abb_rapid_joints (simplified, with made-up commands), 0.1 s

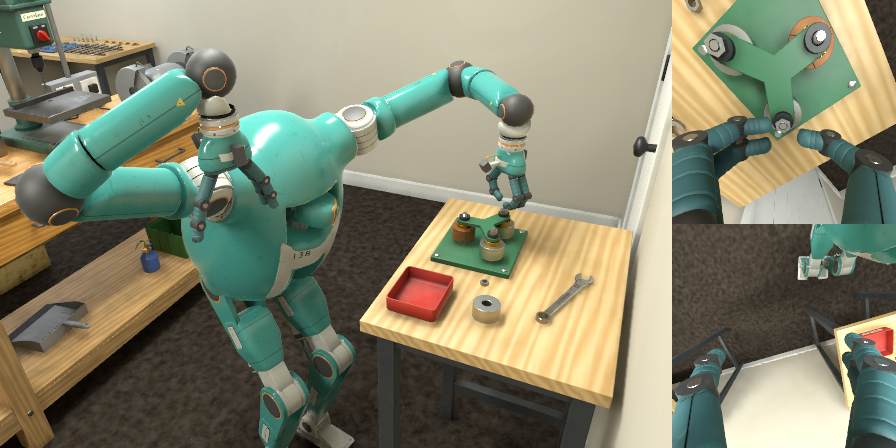R joints 168 103 -93 123 137 -115 -27, 280 -300 1161, 0 0 -100, 0 100 0, 126, tips 0 -75 146, 12 74 147, -12 74 147. L joints 105 98 -72 113 -75 91 -165, 443 357 956, -1 0 -100, -91 42 1, 24, tips 0 21 130, 12 -20 131, -12 -20 130. Torso joints 401. Base. Camera 957 -749 1591, -61 62 -50, 73 68 -5
T_ROB_R: MoveAbsJ [168.2,103.1,-92.8,122.7,137.0,-115.3,-27.4], v10, fine, tool0;
T_ROB_R: g_MoveTo 126.1;
T_ROB_R: Set_thumb [0.0,-74.9,145.6];
T_ROB_R: Set_index [11.5,73.6,146.7];
T_ROB_R: Set_middle [-11.5,73.6,146.7];
T_ROB_L: MoveAbsJ [105.1,97.8,-71.6,112.6,-74.8,90.5,-165.1], v10, fine, tool0;
T_ROB_L: g_MoveTo 24.1;
T_ROB_L: Set_thumb [0.0,21.4,129.6];
T_ROB_L: Set_index [11.5,-19.8,130.5];
T_ROB_L: Set_middle [-11.5,-19.8,130.3];
Set_torso [401.5];
Set_base [0.0,0.0,0.0];

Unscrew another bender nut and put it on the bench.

T_ROB_L: MoveAbsJ [104.9,97.8,-71.7,112.7,-74.9,90.3,-165.1], v10, fine, tool0;
T_ROB_L: g_MoveTo 24.2;
T_ROB_L: Set_thumb [0.0,21.8,129.8];
T_ROB_L: Set_index [11.5,-19.5,130.7];
T_ROB_L: Set_middle [-11.5,-19.9,130.2];
